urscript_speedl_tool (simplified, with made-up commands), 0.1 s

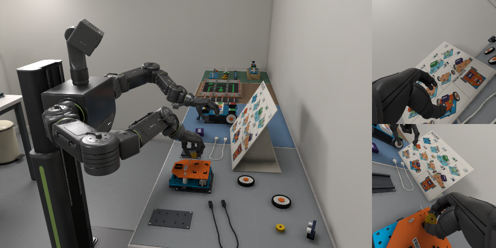R 22 541 1017, 13 99 4, 94 -13 31, 18, tips 13 23 104, 20 54 105, 6 54 105, -9 36 47, -18 35 43. L 109 499 1295, 55 81 -19, -77 58 26, 43, tips 13 -11 104, 20 -67 105, 5 -68 105, -8 -34 55, -18 -33 50. Base. Camera 645, -1 38 92, 100 1 0

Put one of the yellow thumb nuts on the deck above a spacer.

right: speedl(in_tool([0.048, -0.010, 0.022, 0.21, 0.02, -0.09]), a=5)
right: rq_move(243)
right: set_thumb([0.000, 0.000, 0.000])
right: set_index([0.000, 0.000, 0.000])
right: set_middle([0.000, 0.000, 0.000])
right: set_ring([0.000, 0.000, 0.000])
right: set_little([0.000, 0.000, 0.000])
left: speedl(in_tool([0.000, 0.000, 0.000, 0.00, 0.00, 0.00]), a=5)
left: rq_move(117)
left: set_thumb([0.000, 0.000, 0.000])
left: set_index([0.000, 0.000, 0.000])
left: set_middle([0.000, 0.000, 0.000])
left: set_ring([0.000, 0.000, 0.000])
left: set_little([0.000, 0.000, 0.000])
set_base([0.000, 0.000, 0.00])
